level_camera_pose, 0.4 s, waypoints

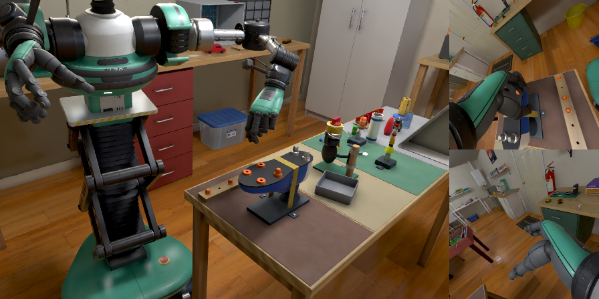R -254 205 558, 81 53 -25, -26 -6 -96, 96, tips 15 -12 123, 21 106 124, 4 106 125, -13 107 122, -28 104 102. L 112 413 881, 0 100 1, 48 0 88, 31, tips 16 -24 124, 24 -69 125, 6 -70 125, -10 -40 65, -22 -39 59. Base. Camera 614, 2 46 89, 100 -5 0
R437551389581553475474494404096t500500500i500500500m500500500r500500500l500500500 L528603470500600501548500588031t500500500i500500500m500500500r500500500l500500500 B500500500

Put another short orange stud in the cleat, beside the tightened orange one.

R437551389581554475474494404096 L522623484499600501501499600031t501500500i501500500l501500501
